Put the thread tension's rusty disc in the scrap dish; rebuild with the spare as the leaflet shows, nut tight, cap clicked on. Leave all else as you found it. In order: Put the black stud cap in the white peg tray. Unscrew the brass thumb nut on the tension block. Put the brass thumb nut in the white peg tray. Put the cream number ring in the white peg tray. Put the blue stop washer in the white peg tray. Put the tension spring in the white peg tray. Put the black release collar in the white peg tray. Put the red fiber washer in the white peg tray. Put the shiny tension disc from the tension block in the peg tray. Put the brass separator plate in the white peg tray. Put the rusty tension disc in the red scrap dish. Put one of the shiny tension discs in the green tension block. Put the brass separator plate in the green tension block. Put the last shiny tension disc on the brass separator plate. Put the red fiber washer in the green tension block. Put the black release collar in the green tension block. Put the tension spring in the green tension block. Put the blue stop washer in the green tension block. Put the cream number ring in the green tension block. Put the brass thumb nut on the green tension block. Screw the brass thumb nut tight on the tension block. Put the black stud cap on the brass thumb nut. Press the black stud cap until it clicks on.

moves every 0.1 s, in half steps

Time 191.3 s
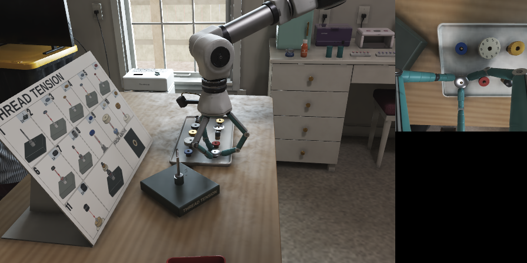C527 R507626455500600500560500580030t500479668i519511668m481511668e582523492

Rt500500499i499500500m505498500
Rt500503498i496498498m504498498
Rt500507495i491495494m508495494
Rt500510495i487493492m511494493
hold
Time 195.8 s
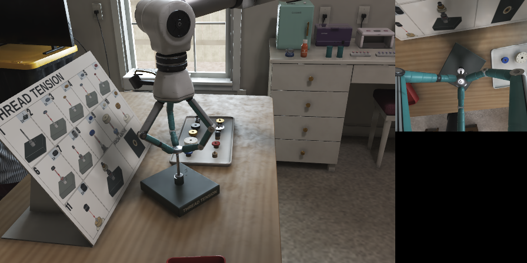C527 R486602418500600499574501567022t500483666i515509667m485509667e556516472

hold
hold
R503512497
R503528497
R503554497e498520491
R501568496
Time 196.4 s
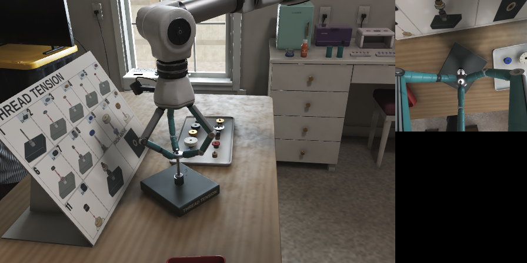C527 R486606418500600499574501567022t500483666i516509667m485509667e556517471

R503568497
R502556499
R502538499
R501520498502500501500
R501508496
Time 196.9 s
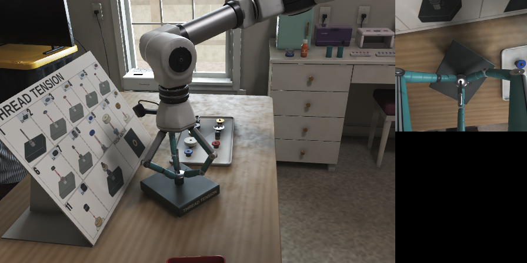C527 R486618418500600500574500567022t500483666i516509667m485509667e556522469

hold
hold
hold
Rt500501500i498499499m501499499
Rt500501500i499500500m501500500
Rt500499500i501500500m499501500
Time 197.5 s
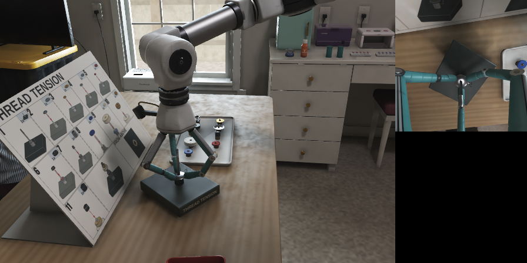C527 R486618418500600500574500568023t500483666i516509667m485509667e555522469

Rt500498500i502501500m498501500
Rt500497500i503501500m497501500
Rt500496500i504502500m497501500
Rt500494500i506503500m495503500
Rt500495501i504503500
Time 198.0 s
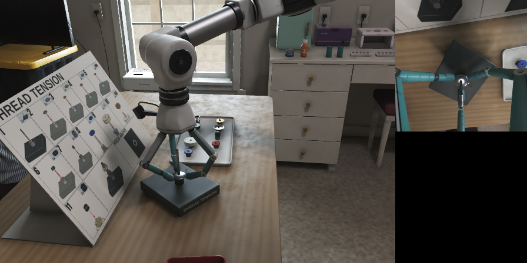C527 R486618418500600500574500568035t500476666i521512667m480512667e555522469

hold
hold
R501492498
R501482498
R501462498
R503442497
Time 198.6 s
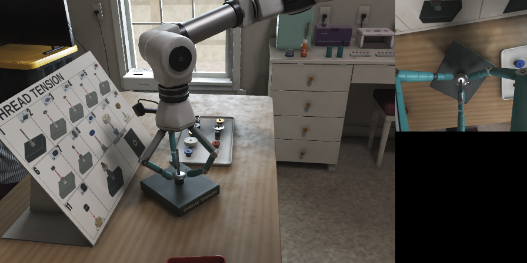C527 R486616418500600500574500567038t500475667i522513667m478513667e555521469

R503420497
R502406499
R505408512
R513426537
R524454568501498498500
